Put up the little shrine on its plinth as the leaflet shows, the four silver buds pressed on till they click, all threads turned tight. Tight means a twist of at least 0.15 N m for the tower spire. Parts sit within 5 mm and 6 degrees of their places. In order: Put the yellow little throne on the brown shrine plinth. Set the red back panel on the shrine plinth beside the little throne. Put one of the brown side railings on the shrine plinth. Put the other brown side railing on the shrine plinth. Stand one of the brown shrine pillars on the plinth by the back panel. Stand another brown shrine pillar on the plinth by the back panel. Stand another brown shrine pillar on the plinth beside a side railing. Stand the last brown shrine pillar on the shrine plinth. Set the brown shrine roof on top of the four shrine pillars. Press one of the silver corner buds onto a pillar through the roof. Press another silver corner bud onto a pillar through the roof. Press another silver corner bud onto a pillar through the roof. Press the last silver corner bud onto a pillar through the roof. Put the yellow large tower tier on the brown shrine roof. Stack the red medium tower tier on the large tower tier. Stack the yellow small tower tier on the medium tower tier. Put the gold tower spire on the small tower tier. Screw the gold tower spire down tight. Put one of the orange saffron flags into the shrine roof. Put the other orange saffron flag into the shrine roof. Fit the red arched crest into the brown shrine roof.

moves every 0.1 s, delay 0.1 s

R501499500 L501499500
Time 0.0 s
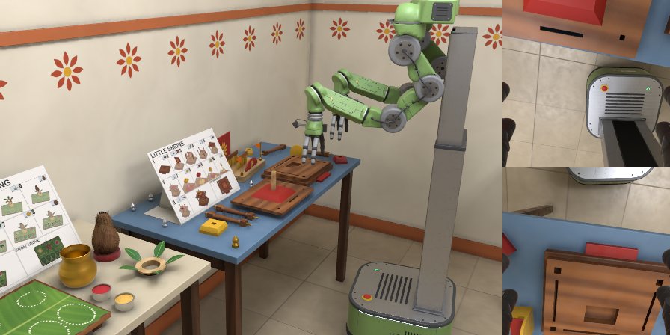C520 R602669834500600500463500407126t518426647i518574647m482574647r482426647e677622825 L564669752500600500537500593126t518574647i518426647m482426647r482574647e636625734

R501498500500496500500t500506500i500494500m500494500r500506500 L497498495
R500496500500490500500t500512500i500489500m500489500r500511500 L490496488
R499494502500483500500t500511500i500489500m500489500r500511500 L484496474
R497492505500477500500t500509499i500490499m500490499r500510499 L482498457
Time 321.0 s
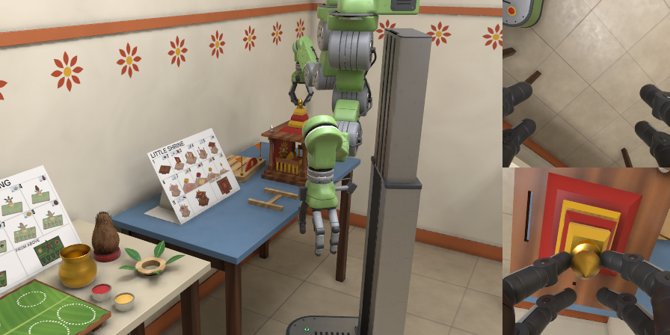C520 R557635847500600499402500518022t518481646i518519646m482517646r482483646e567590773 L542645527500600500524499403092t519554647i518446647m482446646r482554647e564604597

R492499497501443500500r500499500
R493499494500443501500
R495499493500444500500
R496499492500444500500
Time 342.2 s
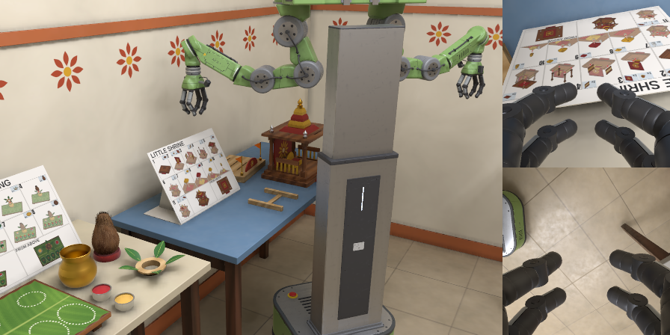C520 R746623828500600500592500540040t518472647i518528647m482527647r482473647e680587796 L444626766500600500432500426016t519516647i518484647m482484646r482516646e513590744

B504495487
hold
hold
hold
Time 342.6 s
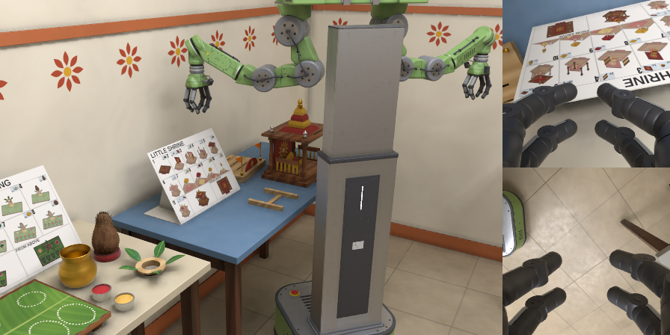C520 R749622825500600500593500537040t518472647i518528647m482527647r482473647e684587795 L446626772500600500430500428016t519516647i518484647m482484646r482516646e514590750

hold
hold
hold
L500500501
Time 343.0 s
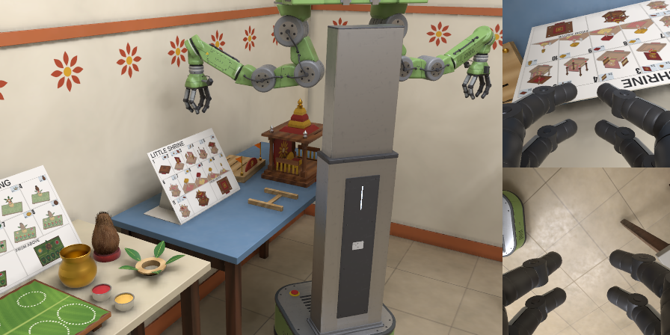C520 R749622825500600500593500537040t518472647i518528647m482527647r482473647e684587795 L446626772500600500430500428016t519516647i518484647m482484646r482516646e515590750

L503500510500497500500
L506501521500494500500
L511505535500492500500e501504510
Re500499500 L517511545500491500500e503509512
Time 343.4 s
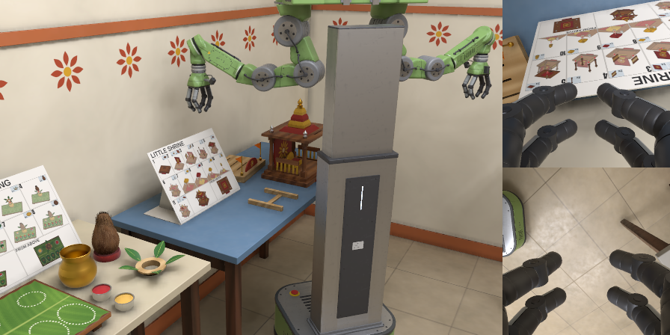C520 R749622825500600500593500537040t518472647i518528647m482527647r482473647e684588795 L448626779500600500435500424016t519516647i518484647m482484646r482516646e515590751

L524520546500491500500
L530526542501492500500
L533533536501493499500
L534537531501494499500
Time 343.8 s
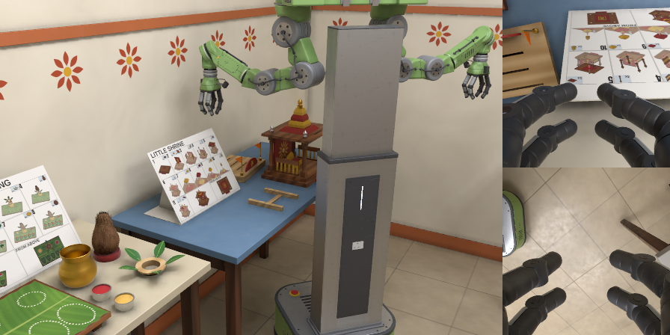C520 R749622825500600500593500537040t518472647i518528647m482527647r482473647e684587795 L459636799500600499445499417016t519516647i518484647m482484646r482516646e518595756

L533541527501495500500
L531545524501495500500
L528548522501495500500
L525550520501494500500
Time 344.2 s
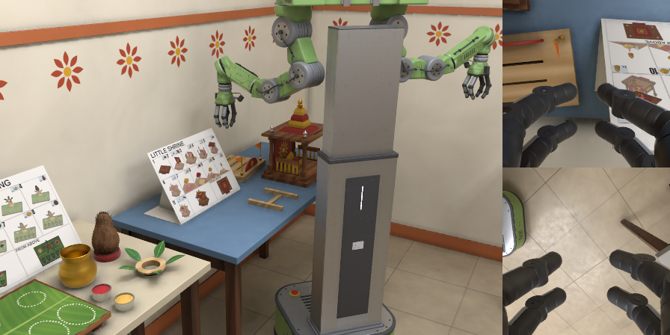C520 R749622825500600500593500537040t518472647i518528647m482527647r482473647e684587795 L473654811500600499452499412016t519516647i518484647m482484646r482516646e525603756

L520552516501494500500
L516552512502495500500
L510544506502496500500
L504532502501496500500
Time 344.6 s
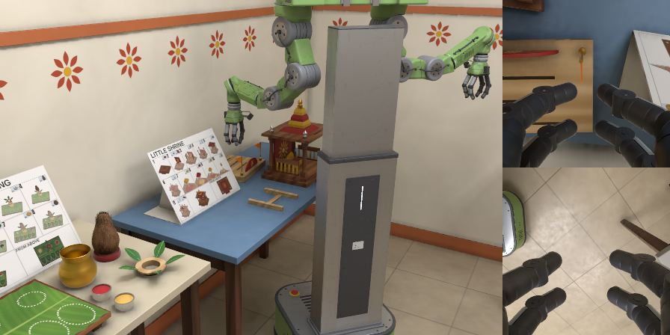C520 R749622825500600500593500537040t518472647i518528647m482527647r482473647e684587795 L482677818500600499459499409016t519516647i518484647m482484646r482516646e527610757

L501517500
hold
hold
hold
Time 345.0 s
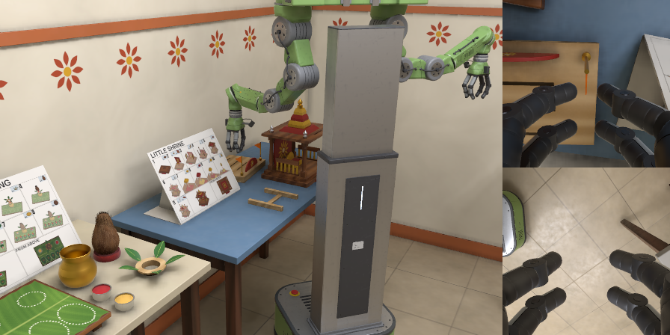C520 R749622825500600500593500537040t518472647i518528647m482527647r482473647e684587795 L482683819500600499462499408016t519516647i518484647m482484646r482516646e527613757

L499500499
hold
L499501499
L498501499
L499501499
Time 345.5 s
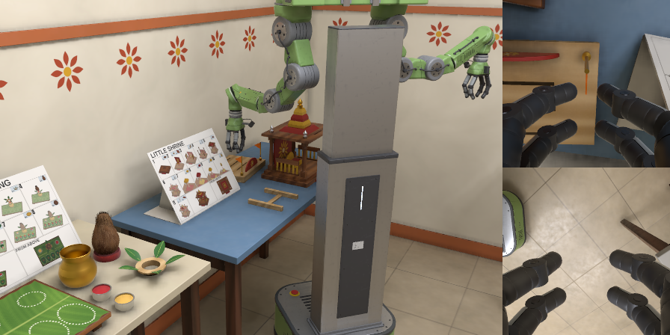C520 R749622825500600500593500537040t518472647i518528647m482527647r482473647e684587795 L482683819500600500462500408016t519516647i518484647m482484646r482516646e527613757

hold
hold
hold
L499513499
L499526499501499500500
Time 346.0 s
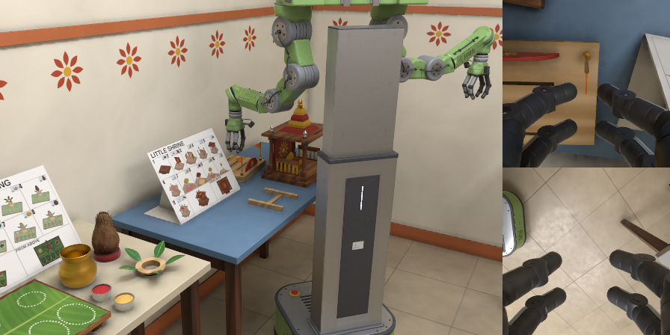C520 R749622825500600500593500537040t518472647i518528647m482527647r482473647e684587795 L482684819500600500462500408016t519516647i518484647m482484646r482516646e527613757

L499526499
L499519499
L499511499
hold
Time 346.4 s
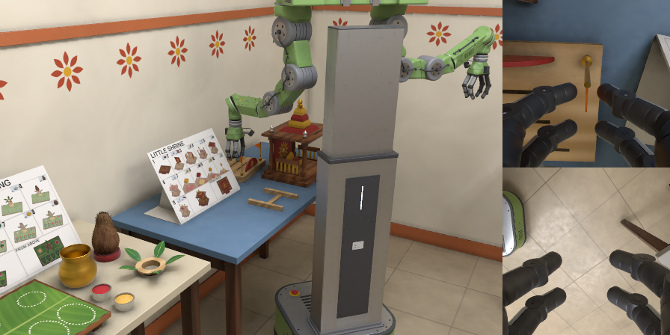C520 R749622825500600500593500537040t518472647i518528647m482527647r482473647e684587795 L482694819500600500463500407016t519516647i518484647m482484646r482516646e527615758

hold
hold
hold
Lt500496500i500503500m500502500r500498500
Lt500494500i500505500m500504500r500496500
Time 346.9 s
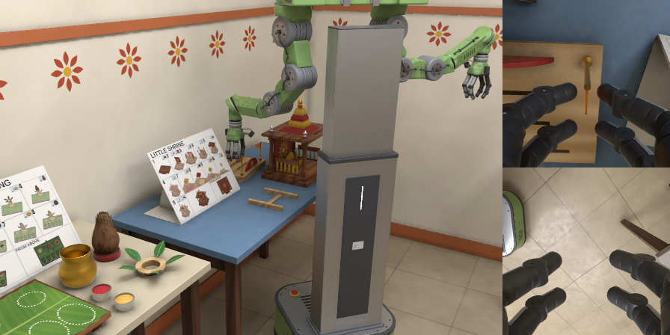C520 R749622825500600500593500537040t518472647i518528647m482527647r482473647e684587795 L482695819500600500463500407016t519516647i518484647m482484646r482516646e527616758

Lt500494500i500505500m500505500r500496500
Lt500494500i500505500m500505500r500496500
Lt500494500i500505500m500505500r500496500
Lt500494500i500505500m500505500r500496500
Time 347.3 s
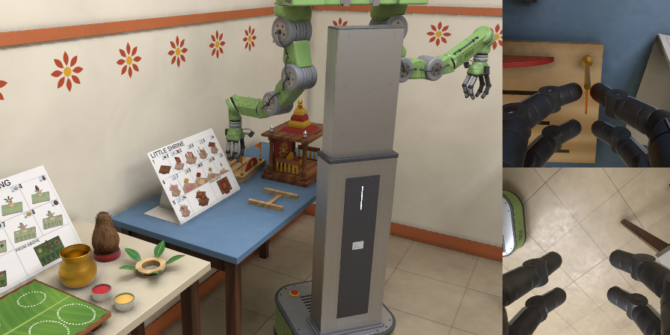C520 R749622825500600500593500537040t518472647i518528647m482527647r482473647e684587795 L482695819500600500463500407005t519510647i518489647m482489646r482512646e527616758

L500499499i500505500m500505500r500495500
L500493499t500499499i500501499m500504500r500495500
L500487499m500503500r500495500
L499484499t500488494i500516492m500513493r500487493
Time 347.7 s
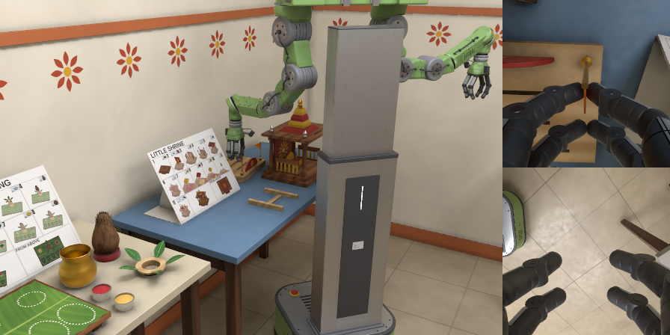C520 R749622825500600500593500537040t518472647i518528647m482527647r482473647e684587795 L482693819500600500463500407000t519506648i518491648m482494647r482508647e527616758

L499485499t500478488i500530483m500527483r500474483
L499490499t500471482i500539473m500537473r500465474
Lm500535474
hold
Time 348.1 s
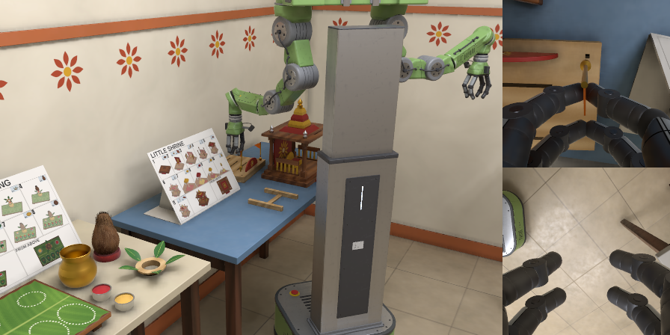C520 R749622825500600500593500537040t518472647i518528647m482527647r482473647e684587795 L482688819500600501463500407000t519504646i518493646m482496646r482505645e527614757

Lt499474483
L500498500499501500500
L500489500499506501500
L502478502500512502500
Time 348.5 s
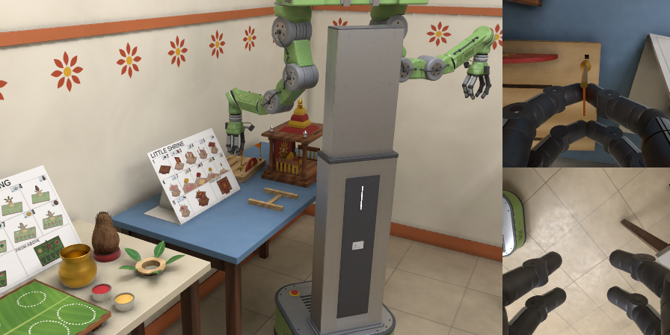C520 R749622825500600500593500537040t518472647i518528647m482527647r482473647e684587795 L482687819499600500461499408000t518503646i518493646m482496645r482505645e527614757

L507465505499518502500
L511453509499522503500
L517448512499522504500
L521449513499521503500
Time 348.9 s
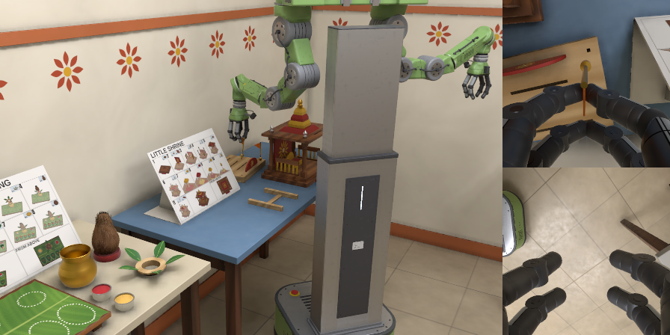C520 R749622825500600500593500537040t518472647i518528647m482527647r482473647e684587795 L486670822494600500437496422000t518503646i518493646m482496645r482505645e529611757

L526450513500520503500
L529452511500520503500
L534453509500520502500
L538456507500521502500
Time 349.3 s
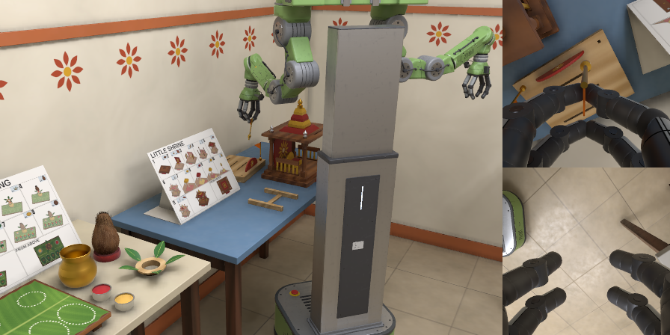C520 R749622825500600500593500537040t518472647i518528647m482527647r482473647e684587795 L498648828489599503417492445000t518503646i518493646m482496645r482505645e532604757

L542461505501521502500
L546465502501522502500
L549470497501523503500
L552477493502525503500
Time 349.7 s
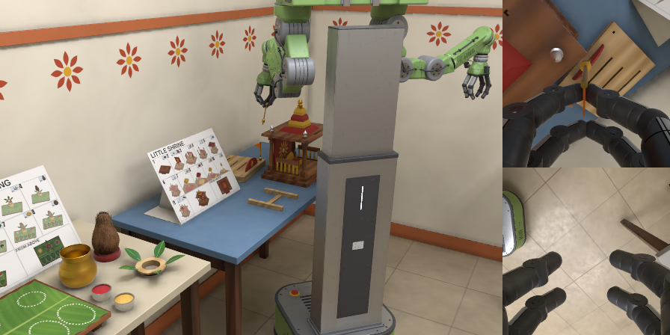C520 R749622825500600500593500537040t518472647i518528647m482527647r482473647e684587795 L517632831486599509404488474000t518503646i518493646m482496645r482505645e536598754

L552488487503526502500
L550497483503528502500
L544509480503529502500
L536519480503528501500
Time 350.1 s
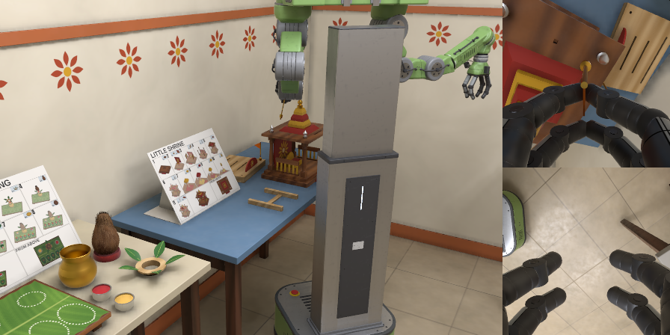C520 R749622825500600500593500537040t518472647i518528647m482527647r482473647e684587795 L539627826486597519402483513000t518503646i518493646m482496645r482505645e538598746

L523523484503526501500
L512524489503522501500
L504523494502514500500
L500519498
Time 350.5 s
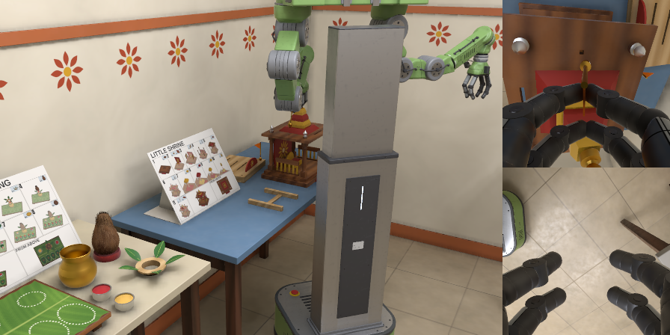C520 R749622825500600500593500537040t518472647i518528647m482527647r482473647e684587795 L549637820491596528413479546000t518503646i518493646m482496645r482505645e536607735

L499511500500501499500
L499504499
hold
hold
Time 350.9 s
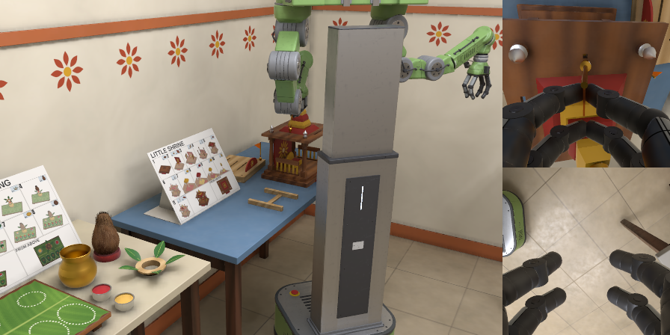C520 R749622825500600500593500537040t518472647i518528647m482527647r482473647e684587795 L549642820493596528414480548000t518503646i518493646m482496645r482505645e535609733

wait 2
L499503500498500501500t501474483i499539473
L499505501496500502500i499539473
L499506501496500503500i499538473
L499505501496500503500t500474483i499538473
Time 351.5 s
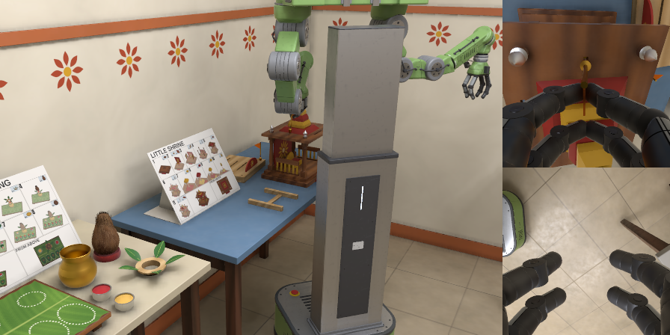C520 R749622825500600500593500537040t518472647i518528647m482527647r482473647e684587795 L549643820492596525415480548000t519503646i518493646m482496645r482505645e535609735

L499504500i499538473
L499502498499500500500i499538473
L500502496i499538473
L500501497499500500500i499538473
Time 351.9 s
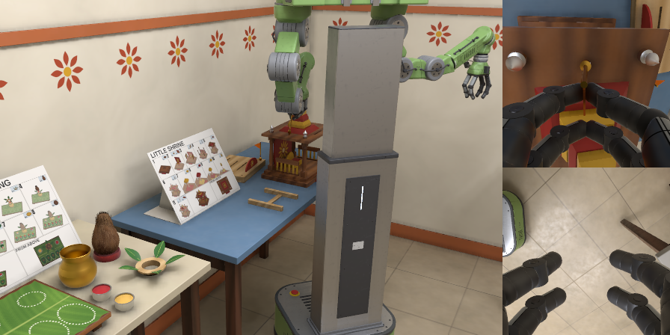C520 R749622825500600500593500537040t518472647i518528647m482527647r482473647e684587795 L548645821489597521415480549000t519503646i518493646m482496645r482505645e536609737

L498501503494500499500i499538473
L497502510488500497500i499538473
L496502514486500496500i499538473
L496502514486500496500i499538473
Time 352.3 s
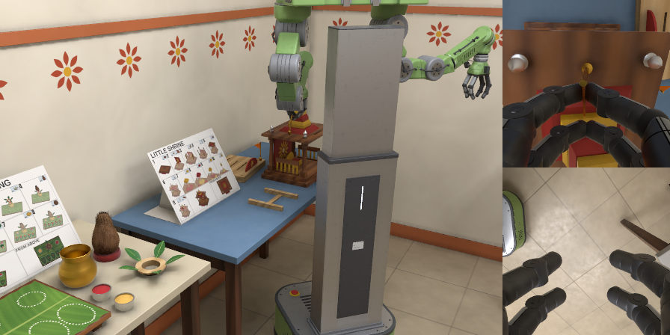C520 R749622825500600500593500537040t518472647i518528647m482527647r482473647e684587795 L548646822491599512415486551000t519503646i518493646m482496645r482505645e538607743

L496503512488500497500i499538473
L496502509491500498500i499538473
L497501504495500499500i499538473
hold
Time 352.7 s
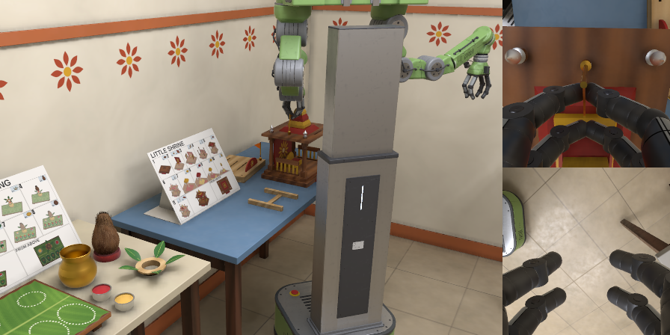C520 R749622825500600500593500537040t518472647i518528647m482527647r482473647e684587795 L547647827496600494415500552000t519503646i518493646m482496645r482505645e539601756

hold
hold
hold
hold
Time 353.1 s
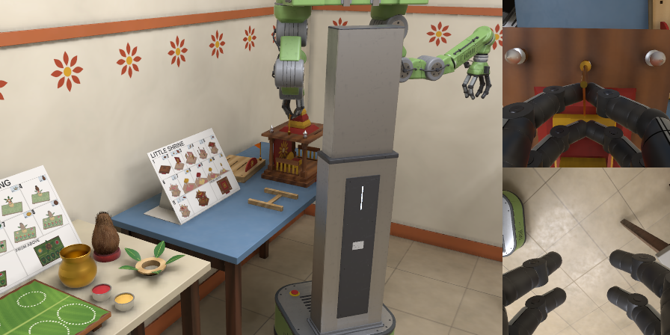C520 R749622825500600500593500537040t518472647i518528647m482527647r482473647e684587795 L547647827496600492415501552000t519503646i518493646m482496645r482505645e539600757

L499498499
hold
hold
L500499499
L500499499
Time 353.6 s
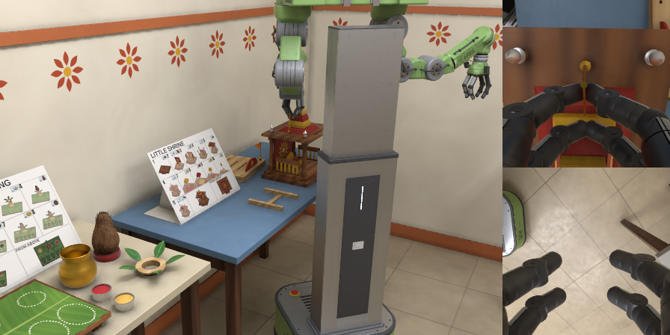C520 R749622825500600500593500537040t518472647i518528647m482527647r482473647e684587795 L547647827496600492415501552000t519503646i518493646m482496645r482505645e539600757

hold
L499501499t500486493i499522489m500519490r500481490
L499503499t499500500i500501500m500501500r500499500
L499503498t500501500i500499500m500499500r500501500
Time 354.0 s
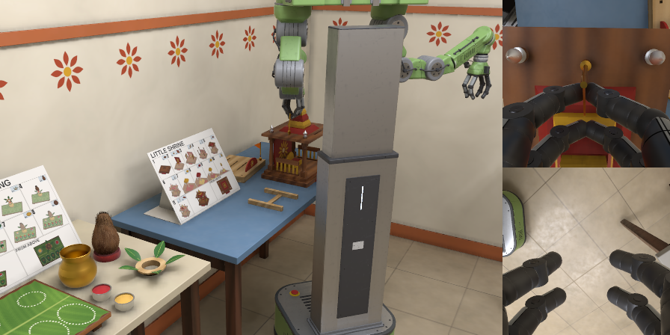C520 R749622825500600500593500537040t518472647i518528647m482527647r482473647e684587795 L547647827496600492415501552000t519504646i518493646m482496646r482505645e539600757

Lt500501500i500499500m500499500r500501500
L499500499t500501499i500499499m500499499r500501499
Lt500502499i500498499m500498499r500502499
L499495499t500509499i500492499m500493500r500507500
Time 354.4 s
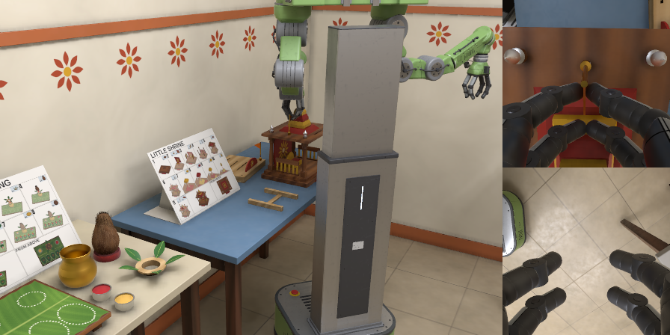C520 R749622825500600500593500537040t518472647i518528647m482527647r482473647e684587795 L547648827496600492415501552000t519506647i518490647m482493646r482508646e539601757

L500485499t500509500i500493500m500493501r500506501
L500477499i500496500m500494501r500505501
L500472500t500502501i500500501e501486504
L499477499m500498500e501490504
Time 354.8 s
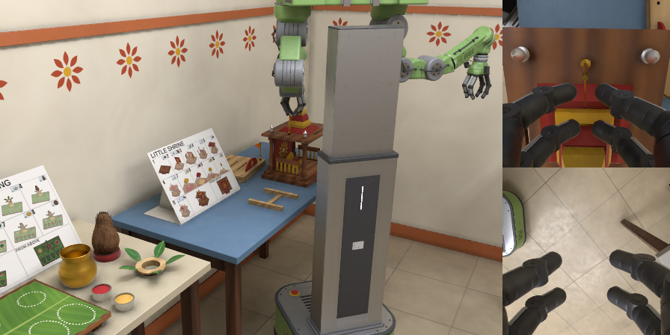C520 R749622825500600500593500537040t518472647i518528647m482527647r482473647e684587795 L547642828496600493415501552015t519515646i518484646m482487646r482514646e539597758

L499489499
L499498499
Lr500501500
hold
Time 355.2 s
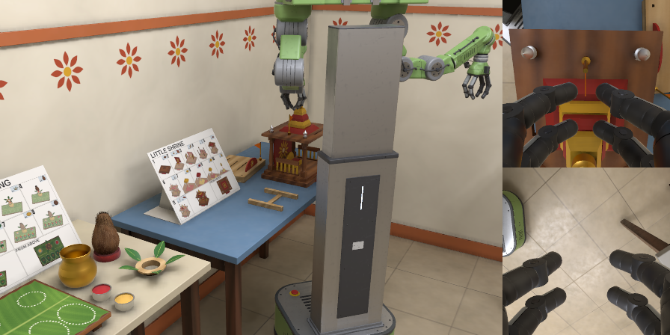C520 R749622825500600500593500537040t518472647i518528647m482527647r482473647e684587795 L547636828496600493415501552015t519515647i518485647m482485646r482514646e540595759

L499498499500497500500t500501499i500499499m500499500r500502500
L497494500501493500500
L493493502501487499500t500501500i500499500e499498503
L487495505501480499500
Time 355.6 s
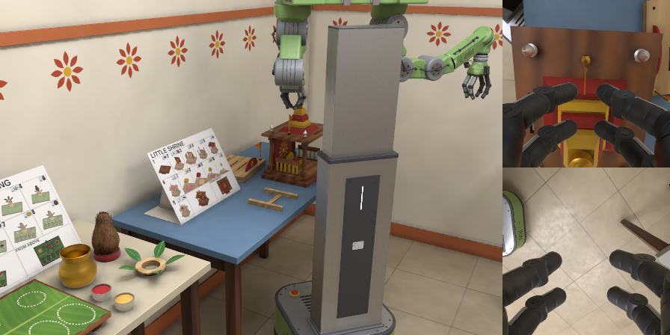C520 R749622825500600500593500537040t518472647i518528647m482527647r482473647e684587795 L547635828496600493412500548016t519516646i518484646m482484646r482516646e540594759

L480500511501476500500
L473507516501474500500
L468514520502473500500
L465519523502473500500
